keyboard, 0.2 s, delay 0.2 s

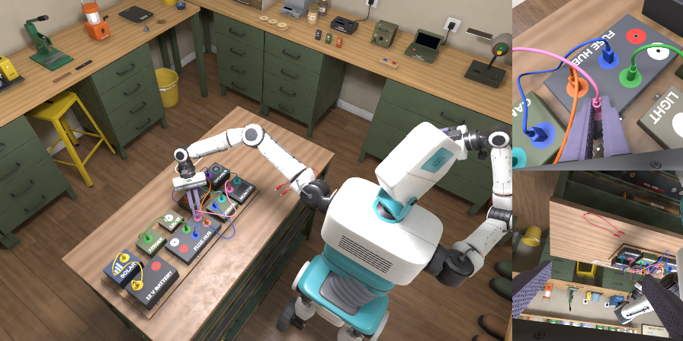R 595 945 878, -72 61 33, -41 0 -91, 128. L -229 1253 791, 19 79 -59, -95 -1 -31, 11. Base. Camera 1325, 1 77 63, 100 -1 0

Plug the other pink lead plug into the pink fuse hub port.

L> r1 z20
